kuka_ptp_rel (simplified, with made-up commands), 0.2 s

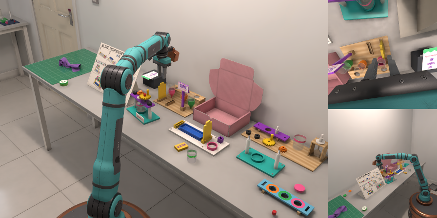R joints -26 15 79 0 86 25, 742 324 976, 0 -1 -100, -1 100 -1, 28. Base. Camera -519 -999 1838, 60 62 -51, 72 -69 0

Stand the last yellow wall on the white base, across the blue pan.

PTP_REL {A1 -0.04, A2 -0.03, A3 0.31, A4 0.00, A5 -0.27, A6 0.04}
